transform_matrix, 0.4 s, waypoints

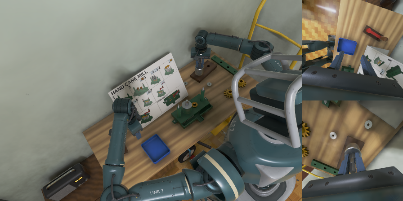R 601 -253 116, -1 -1 -100, 73 68 -1, 18. L 400 329 256, 0 0 -100, 100 3 0, 52. Base. Camera -23 404 1053, 53 -23 -82, -57 -81 -14
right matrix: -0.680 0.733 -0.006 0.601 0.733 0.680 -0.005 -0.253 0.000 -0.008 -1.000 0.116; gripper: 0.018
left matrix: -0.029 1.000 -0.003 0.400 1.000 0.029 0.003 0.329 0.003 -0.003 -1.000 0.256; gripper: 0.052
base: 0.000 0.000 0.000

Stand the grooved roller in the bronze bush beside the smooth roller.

right matrix: -0.695 0.719 -0.002 0.525 0.719 0.695 0.000 -0.166 0.002 -0.001 -1.000 0.209; gripper: 0.000
left matrix: -0.028 1.000 -0.004 0.399 1.000 0.028 0.003 0.330 0.003 -0.003 -1.000 0.256
